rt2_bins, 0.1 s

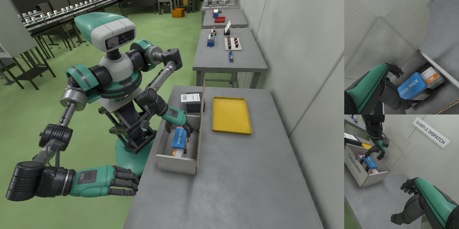R 629 -380 216, 18 23 -96, 54 79 29, 73, tips 15 3 125, 21 91 125, 4 91 125, -12 92 122, -28 93 108. L 586 -68 144, -7 15 -99, -88 -48 -1, 72, tips 15 -3 125, 24 -91 126, 7 -90 126, -10 -40 66, -21 -39 59. Base. Camera 906 -404 684, -53 51 -68, 74 67 -8

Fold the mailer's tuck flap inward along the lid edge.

0 125 139 138 135 121 118 59 128 128 128 128 128 128 128 128 128 128 128 128 128 128 128 129 122 131 126 123 118 58 128 128 128 128 128 128 128 128 128 128 128 128 128 128 129 128 128 128
